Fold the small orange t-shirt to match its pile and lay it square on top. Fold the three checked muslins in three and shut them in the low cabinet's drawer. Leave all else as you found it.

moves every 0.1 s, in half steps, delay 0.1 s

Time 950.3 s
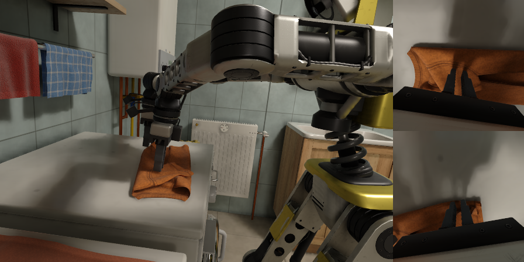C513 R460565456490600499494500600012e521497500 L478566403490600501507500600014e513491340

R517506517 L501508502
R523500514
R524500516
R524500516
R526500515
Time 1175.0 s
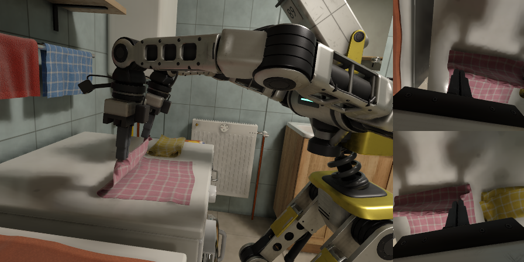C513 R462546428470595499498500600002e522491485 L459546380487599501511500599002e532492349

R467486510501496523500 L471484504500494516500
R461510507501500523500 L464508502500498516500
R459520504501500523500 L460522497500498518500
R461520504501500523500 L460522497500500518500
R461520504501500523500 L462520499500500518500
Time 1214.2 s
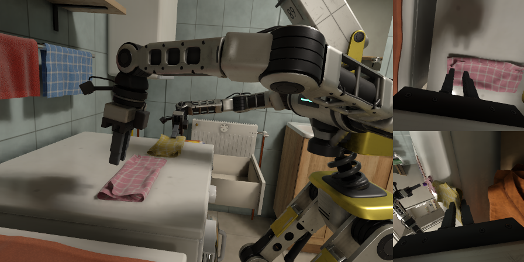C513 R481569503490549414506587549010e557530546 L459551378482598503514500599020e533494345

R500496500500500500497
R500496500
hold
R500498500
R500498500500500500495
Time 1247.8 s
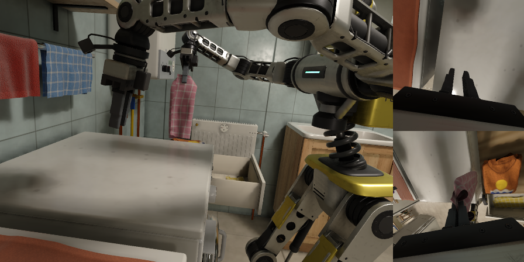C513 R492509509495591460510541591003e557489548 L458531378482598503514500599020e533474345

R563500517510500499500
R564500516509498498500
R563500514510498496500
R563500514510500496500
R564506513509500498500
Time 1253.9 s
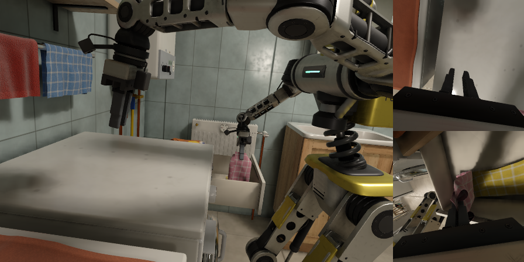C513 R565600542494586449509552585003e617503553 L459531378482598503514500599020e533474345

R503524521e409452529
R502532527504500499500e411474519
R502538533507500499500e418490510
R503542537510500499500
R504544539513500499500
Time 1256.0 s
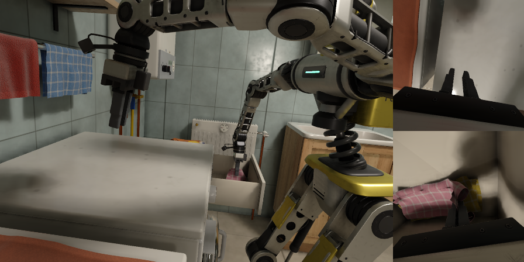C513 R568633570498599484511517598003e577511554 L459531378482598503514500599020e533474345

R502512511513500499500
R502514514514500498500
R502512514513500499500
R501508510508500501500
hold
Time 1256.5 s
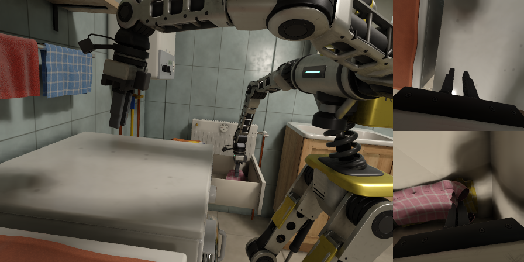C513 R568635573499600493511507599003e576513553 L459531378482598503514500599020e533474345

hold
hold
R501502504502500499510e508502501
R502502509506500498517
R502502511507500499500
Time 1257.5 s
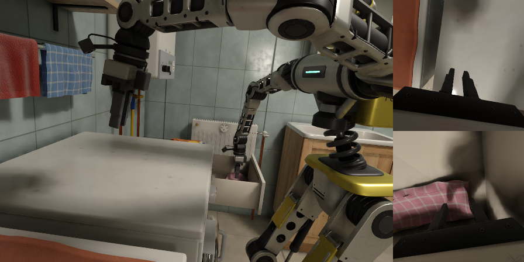C513 R568636575500600498511502599063e577513553 L459531378482598503514500599020e533474345

R501496502
R500492500
R499474498
R500452497502500499500e523450517
R500440494e535440520
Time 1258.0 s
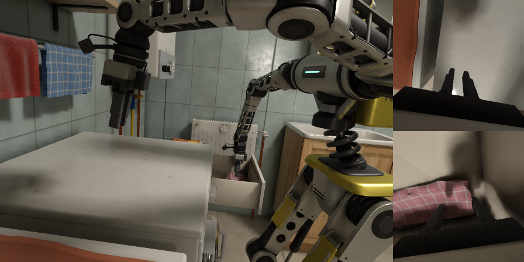C513 R568630575500600499511501599064e579507555 L458531378482598503514500599020e533474345

R500444494503502500500e543446516
R499468496
R500488500
R500498500
R500500500
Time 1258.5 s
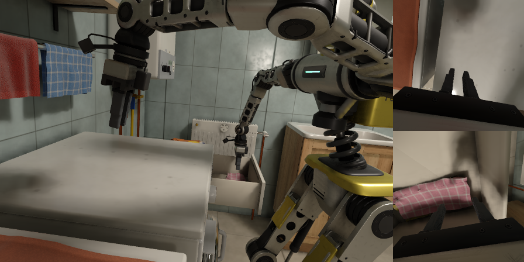C513 R568622574500600500512500599064e585499557 L458531378482598503514500599020e533474345

R499496498
R496470495
R493440492500500500497
R492424491e568450502 Le498500501
R492422491500498500500
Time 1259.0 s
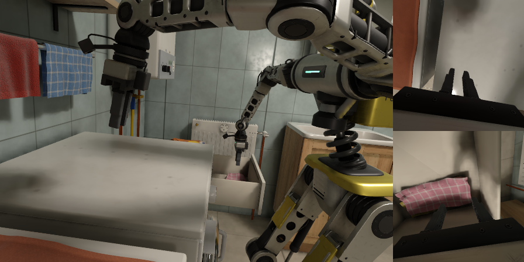C513 R567611573500600500512500599061e596492558 L459531378482598503514500599020e533474345

R493424492
R488424492500498500496
R472418495499500508500
R455412500502500517497
R448410501503500521500e552478484
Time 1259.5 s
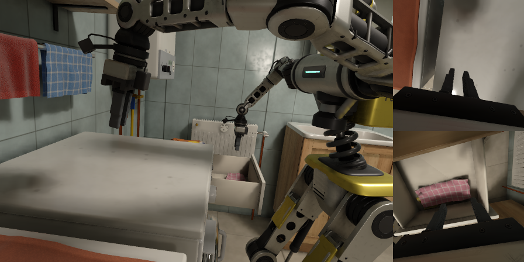C513 R561589572493600501511499599054e610481555 L459531378482598503514500599020e533474345

R448410501501500523496
R446408502501500523500
R446410502501500523500
R449420505502500527500
R454430511502500530495e534506487
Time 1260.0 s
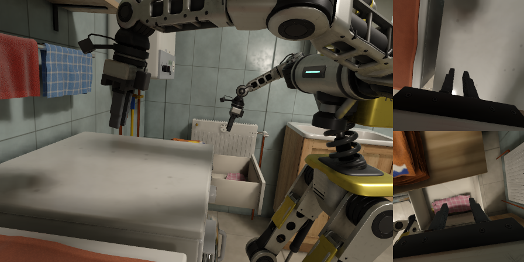C513 R546565572471596504511499599050e622476551 L458531378482598503514500599020e533474345

R454434514503502531500e532512488
R455434515505504533500
R455432512505504533500
R456430514505502533495
R455430515503502534500
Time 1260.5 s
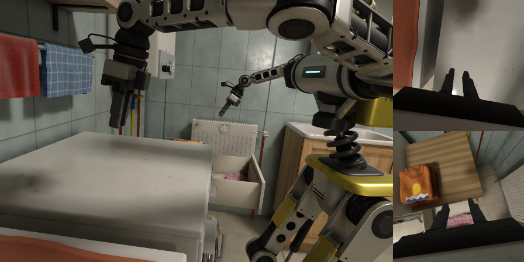C513 R533544577442581509514499599040e629479547 L459531378482598503514500599020e533474345

R455434515503502534497
R458442518505502533500
R462450523506504532497e510532499
R463454524506504532500e504534502
R462456523505502533497
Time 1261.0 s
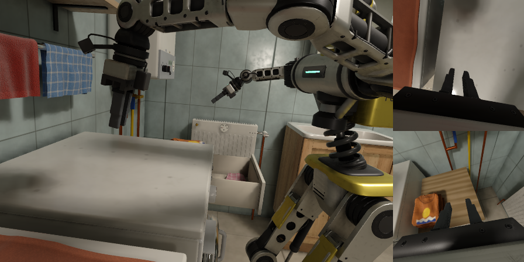C513 R522529582420559514517499599031e632486547 L459531378482598503514500599020e533474345

R463456522506502534500
R464454523506502534497
R463454524506504532500
R466456522505504530500
R481474514503502519500
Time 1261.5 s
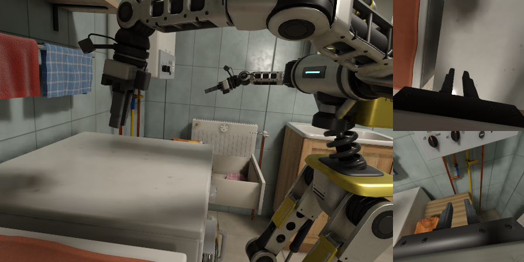C513 R513518588407533519520500598028e630496548 L458531378482598503514500599020e533474345

R494492505
hold
hold
hold
B500500507
B500500519
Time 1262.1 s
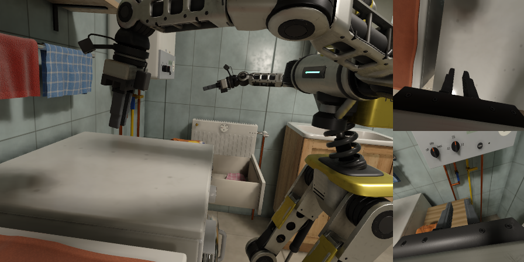C513 R511517588407532518519500598028e628497549 L459531377482598502513500599020e534474345

R497500497 L500500497 B500500534
B500500546
R497498497 L500500497 B500500557
B500500565
R499500498 L502500499 B500500570
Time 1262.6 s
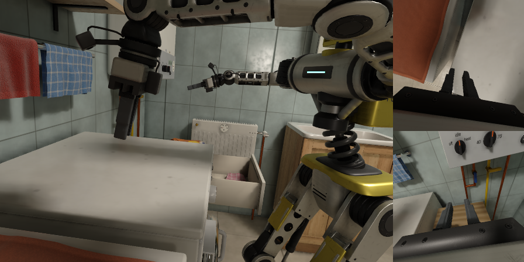C513 R483517567405532501501500600028e606496550 L471531350482598499495500600020e550474332

L502500499 B500500573
R500500500 B500500574
B500500572
B500500567
B500500559
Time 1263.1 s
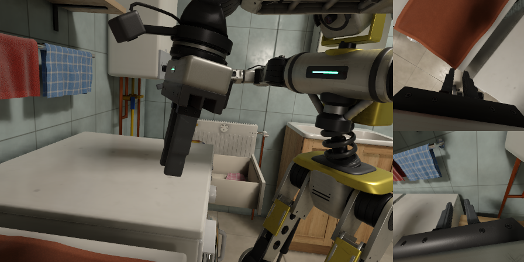C513 R451517528409532475474500596028e573496545 L497531316483598495468500595020e579474319

R501500502 B500500549
L498500501 B500500537
R501500502 B500500524
R501500504 L497500503 B500500510
R501500504 L497500503
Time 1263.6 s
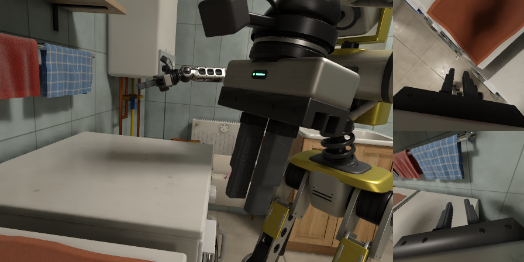C513 R440517508412532464462500593028e559496540 L512531303484598493457500590020e592474317

hold
hold
hold
R472504498498494504500
R441506496495490510500
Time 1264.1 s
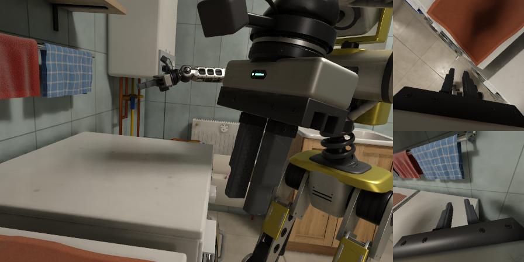C513 R438517509412531463461500592028e558499539 L511531303484598492457500590020e592474317

R428508494494488511500
R430508492495488510500
R431506494495488510500
R430506492495488510500
R430506481495488510500
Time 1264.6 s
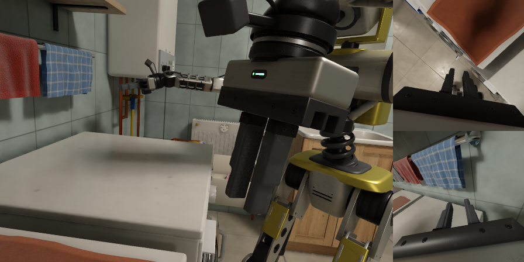C513 R419520507415520451450501587028e537510532 L511531303484598492457500590020e592474317

R434504470495490510500
R451502474497492508500e442464476
R467500486e457438487
R475502493498498501500e463432485
R475502490498498501500
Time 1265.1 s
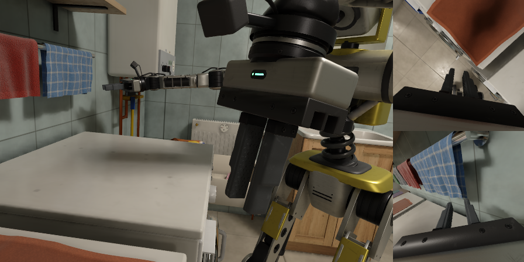C513 R406520501418514445444500583028e522500526 L511531303484598492457500590020e592474317

R473504487498498501500
R474502485498498504500
R485500492
R496500498498500501500
hold
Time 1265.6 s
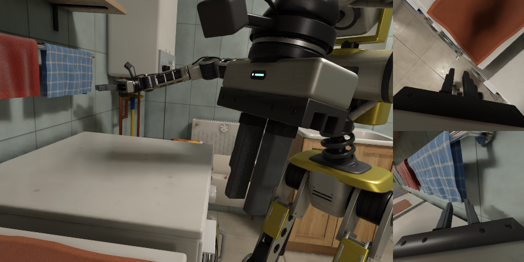C513 R402521499418512443443500582028e514492519 L511531303484598492457500590020e592474317

hold
R488500492
R477502486
R472502480e467502465 Le500500500
R472502480e468508467
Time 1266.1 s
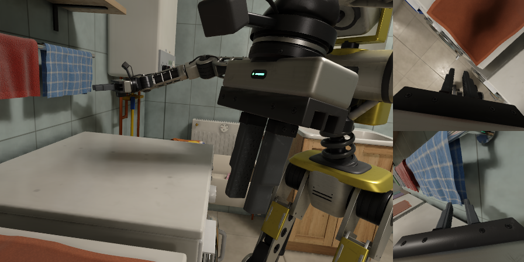C513 R398521496419512443443500582028e510491514 L511531303484598492457500590020e592474317

R473504481e471514464 Le500500500
R474502483e475516466
R484504490499500498500
R495500497499500498497
R500500500500500500496
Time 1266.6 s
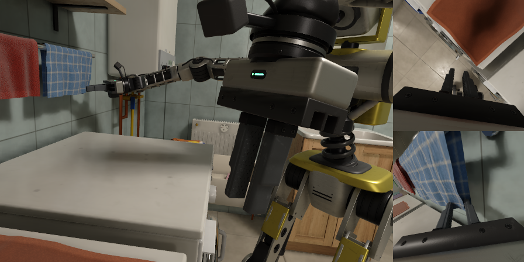C513 R392522493419512443443501582024e504494507 L511531303484598492457500590020e592474317

hold
R500500500
hold
hold
R500500500500500500503
hold
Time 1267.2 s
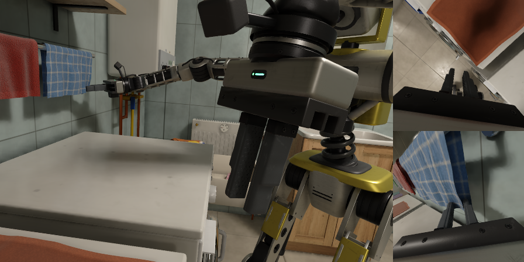C513 R393522493419512443443500582027e504494508 L511531303484598492457500590020e592474317

R500500500500500500492
R500500497
R500500497500500500490
R500500497500500500494
R500500497500500500496
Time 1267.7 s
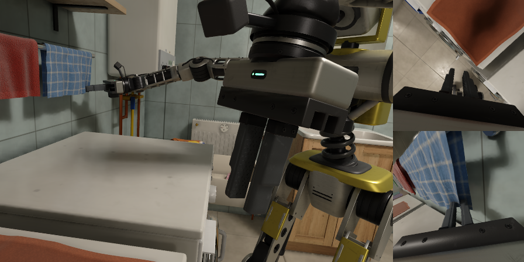C513 R393522492419512443443500582012e504494508 L511531303484598492457500590020e592474317

R500500497e508504509
R502500496500500500494e507506508
Re508504512
R502500499
hold
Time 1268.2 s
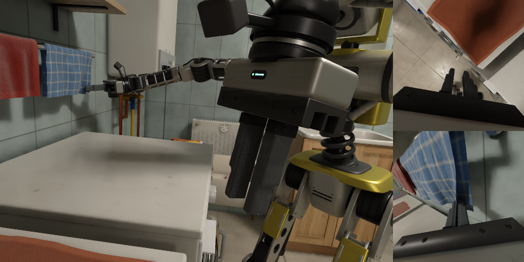C513 R393522491419512443443500582002e505495509 L511531303484598492457500590020e592474317

hold
hold
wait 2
R517498501502504499500
R534496502502506499500
R542492506502504499500
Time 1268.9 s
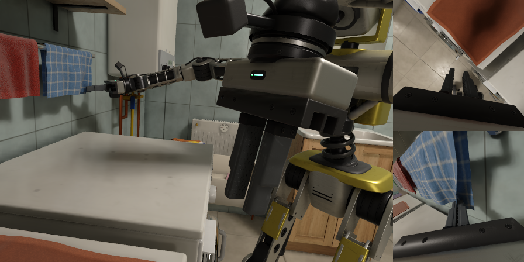C513 R396522492417513445445500583002e511493516 L511531303484598492457500590020e592474317

R540492503502504499500
R538494501502504499500
R537494503502504499500
R524494503
hold
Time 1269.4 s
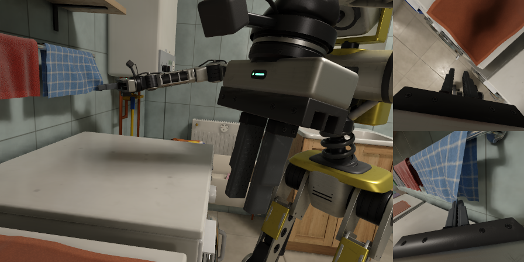C513 R406520492416514448448499585002e522496526 L511531303484598492457500590020e592474317

hold
hold
hold
hold
hold
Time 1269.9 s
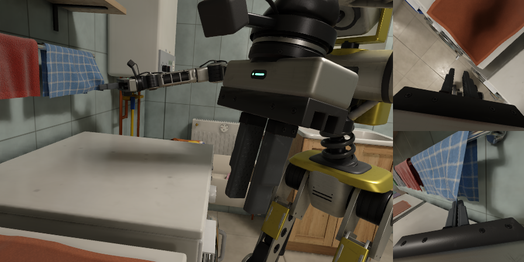C513 R406520492416515448448500585002e522496526 L511531303484598492457500590020e592474317

hold
hold
hold
hold
hold
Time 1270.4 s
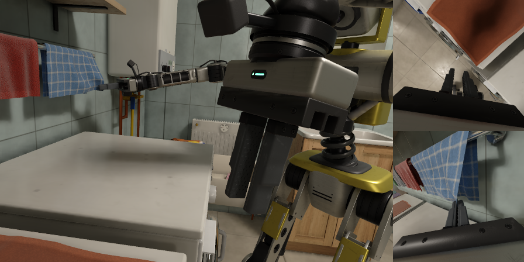C513 R406520492416515448448500585002e522496526 L511531303484598492457500590020e592474317

hold
hold
hold
R519494489503502495500 L502498514498498504500
R537484481505504490500 L504498526497498508503
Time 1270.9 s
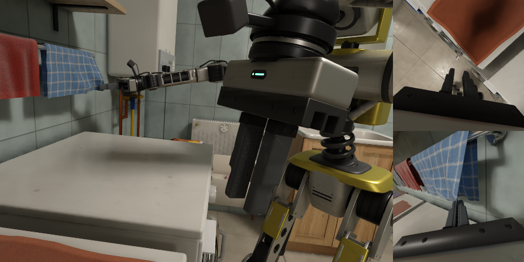C513 R408519491416518449448500586002e524496527 L511531305482598491456500590021e593473316

R544474480505506490500 L506496532495498510500
R543476479505504490500 L505496530494498511500
R543478479506504489500 L503498531494496511500
R543476479506504489500 L503498531495496510500
R544474478504504489500 L505498530495498510500
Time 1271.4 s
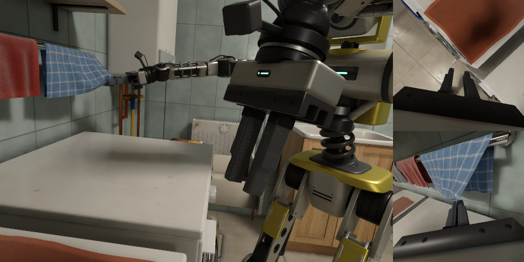C513 R419513486416527454452499588002e534486532 L513530313474595486454500589023e598470314

R543476476504504489500 L505496530496498511500
R540480473505504488500 L505498533496502511500
R538482470507504486500 L505498533495508510503
R539484469508504485500 L503498534495512510500
R541484467508504482500 L503498534496512511500
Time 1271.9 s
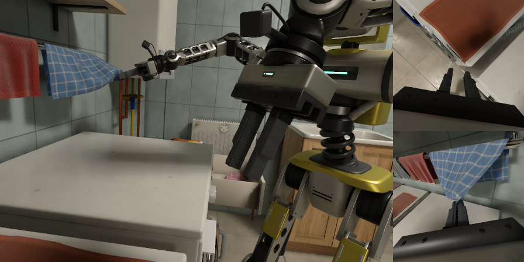C513 R430507478418539459455500590002e538460526 L514529322464592483458500591026e602467313

R542482466508504482500 L505498536496512511500
R542482466508504482500 L505498536496512511500
R543484468508504482500 L503498537496512511500
R543484468507504483500 L505498536496512511503
R536486474507502486500 L505498530497510508500
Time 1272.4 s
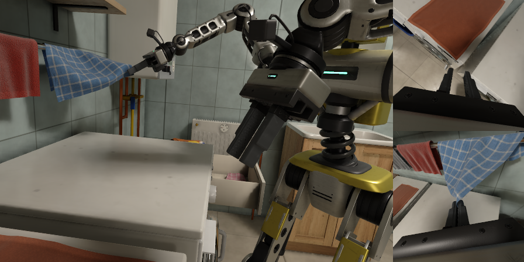C513 R442503469424555466459500591002e543437510 L515529332452587484468500595029e606466312

R525488481505502490500 L503498521498506507500
R521490484503502492500e514484483 L500498518500506506500e503492503
R521492484503502492500e514498504 L500498518498506504500
R524490479504504489500e512500508 L502498527498508507500
R532492467505504485500e511498504 L500500537498512513500
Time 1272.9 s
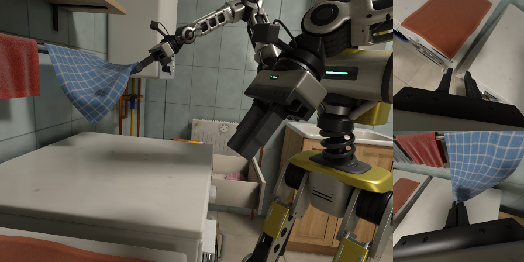C513 R450500463430565470461500592002e547433506 L515528339445582486476500597029e606464312

R538490459507506483500e510496499 L500502543497516515500
R541490456507506483500e506498498 L500502545497518515503
R541492456507504483500e500500500 L499500548499518517500
R540492455506504482500e491504502 L498500547499518517500
R540492455506504482500e483508504 L500500545497518515500
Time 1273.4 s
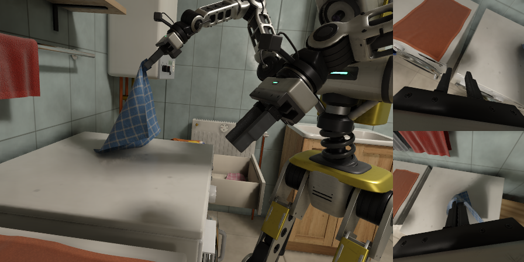C513 R460497452439576477465500594002e548432506 L515528350433574494490499600032e607467311

R540492455506504482500e477510504 L500500545497516515500
R537494452505504485500e470510499 L498500547500518516500
R533498447504502486500e462510493 L495502546502520514500
R529500445504500489500e458510489 L492504546502520514503
R527502445504500489500e456510486 L494504548503522516500
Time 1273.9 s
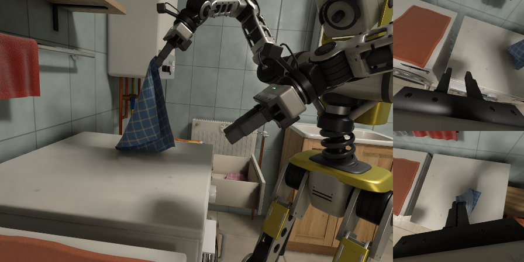C513 R470496438449584483467499594002e540435505 L514529363423564506508499600035e605472310

R527502445504500489500e455510478 L494502548503522516500
R528500444504500489500e456510474 L494502545503520516500
R528500444504500489500e457508471 L494504548502520514500
R529500445504500489500e458508467 L494502548502522514500
R521500460501500492500e471506475 L496502535502516511500
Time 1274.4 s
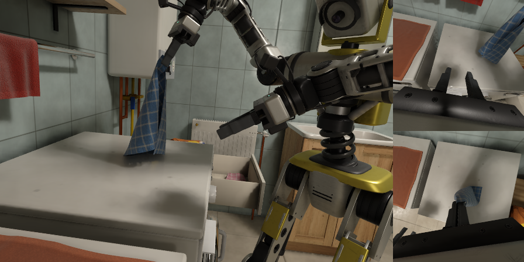C513 R477496424458590486467499595002e528437497 L512529376418552524528500596035e602480310

R510500481e486502491
Re496500498
hold
hold
hold
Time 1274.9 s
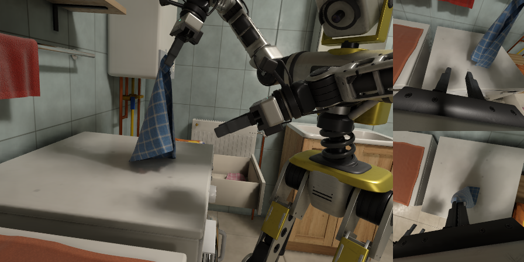C513 R478496421459590486467500594002e526437496 L512530377417550526530500595035e602482309

hold
hold
hold
hold
hold
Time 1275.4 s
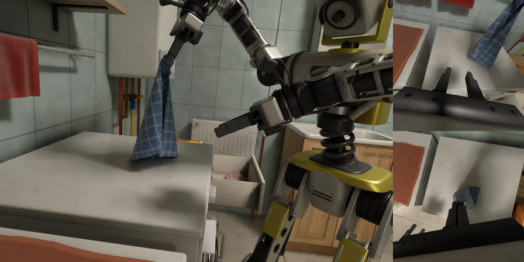C513 R478496421459590486467500594002e526437496 L512530377417550526530500595035e602482309

hold
hold
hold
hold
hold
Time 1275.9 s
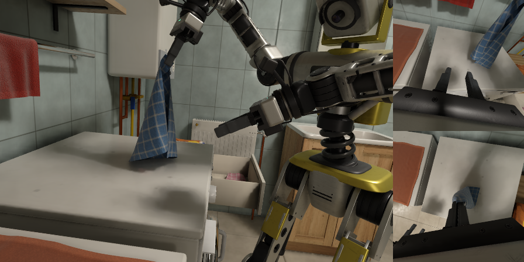C513 R478496421459590486467500594002e526437496 L512530377417550526530500595035e602482309

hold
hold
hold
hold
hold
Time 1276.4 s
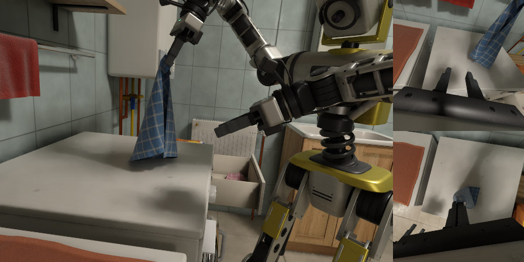C513 R478496421459590486467500594002e526437496 L512530377417550526530500595035e602482309

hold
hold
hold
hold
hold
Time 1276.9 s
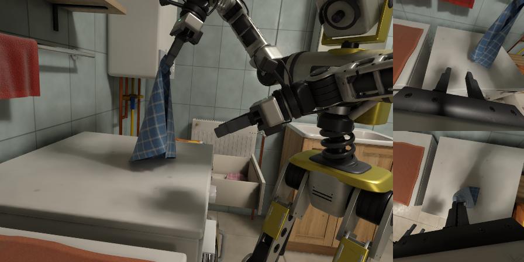C513 R478496421459590486467500594002e526437496 L512530377417550526530500595035e602482309

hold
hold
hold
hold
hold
